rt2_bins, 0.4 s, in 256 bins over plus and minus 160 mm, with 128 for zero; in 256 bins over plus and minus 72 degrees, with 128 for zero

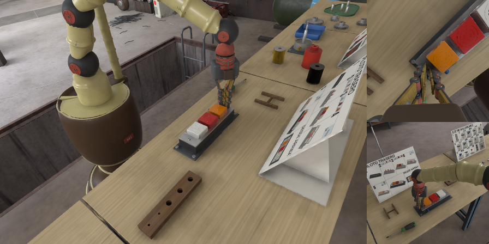R 621 211 64, 0 0 -100, -68 -74 0, 8. Base. Camera 1005 -461 628, -51 56 -65, 78 62 -8

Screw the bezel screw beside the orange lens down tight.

0 130 129 128 128 128 86 255 128 128 128
